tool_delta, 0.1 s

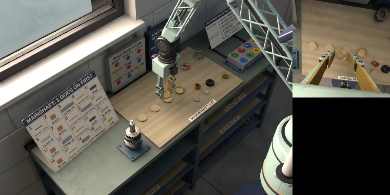R 73 1435 1355, -1 100 1, 73 0 68, 56. Camera 1531, -1 74 68, 100 2 0

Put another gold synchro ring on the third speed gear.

R486454472500499500491
